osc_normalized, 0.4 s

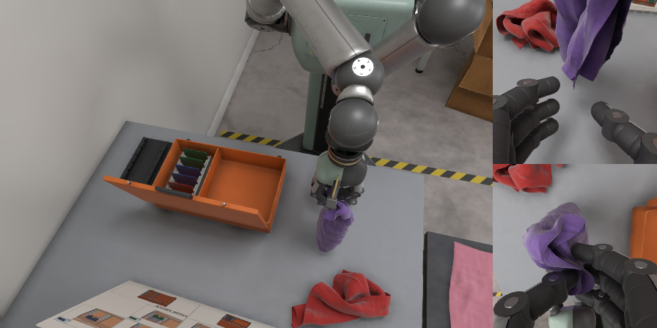R 593 52 247, 1 1 -100, 0 -100 -1, 0, tips 0 -4 143, 23 6 144, 0 13 147, -23 5 144. L 516 69 91, 80 0 -59, 0 -100 0, 30, tips 0 25 145, 23 -23 147, 0 -22 147, -23 -23 146. Base. Camera 959 26 896, -51 -23 -83, -29 95 -9

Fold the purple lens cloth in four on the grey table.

[0.000, 0.000, 0.000, 0.000, 0.000, 0.000, 1.00, 0.000, 0.000, 0.000, 0.000, 0.000, 0.000, 0.000, 0.000, 0.000, 0.000, 0.000, 0.000, 0.009, 0.010, 0.007, 0.000, 0.000, 0.000, 0.52, 0.000, 0.000, 0.000, 0.000, 0.000, 0.000, 0.000, 0.000, 0.000, 0.000, 0.000, 0.000, 0.000, 0.000, 0.000]
